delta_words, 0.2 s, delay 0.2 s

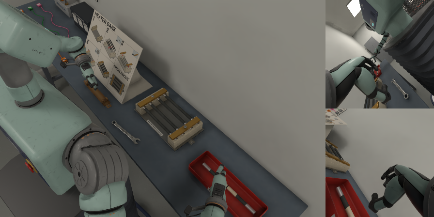R 181 867 413, 24 74 63, 27 -67 69, 28, tips 13 11 90, 13 67 92, 5 36 63. L -301 830 798, 26 89 -39, -49 47 73, 28, tips 13 -11 91, 13 -67 92, 5 -36 62. Base. Camera 1011, -1 77 64, 100 1 0

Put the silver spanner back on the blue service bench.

done
